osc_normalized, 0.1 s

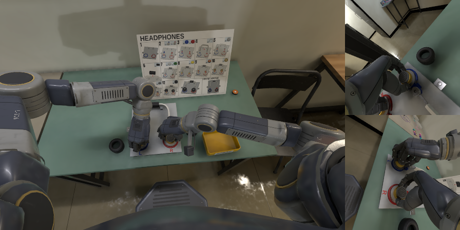R 340 -19 843, 0 -1 -100, 37 93 -1, 35, tips 15 21 124, 24 71 125, 7 72 125, -10 41 58, -21 40 52. L 341 111 844, 0 0 -100, 95 -31 0, 35, tips 14 -22 124, 24 -72 125, 6 -72 125, -10 -41 58, -22 -41 53. Base. Head -5 60. Camera 99 -7 1455, 50 -4 -87, -9 -100 0

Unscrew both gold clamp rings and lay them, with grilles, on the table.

[0.000, 0.000, 0.000, -0.001, -0.001, 0.263, 0.57, 0.000, 0.000, 0.000, 0.000, 0.000, 0.000, 0.000, 0.000, 0.000, 0.001, 0.010, -0.009, 0.000, 0.000, 0.000, 0.000, 0.000, 0.000, 0.001, 0.002, 0.259, 0.56, 0.000, 0.000, 0.000, 0.000, 0.000, 0.000, 0.000, 0.000, 0.000, 0.000, 0.000, 0.000, 0.000, 0.000, 0.000, 0.000, 0.000, 0.000, 0.000, 0.000]
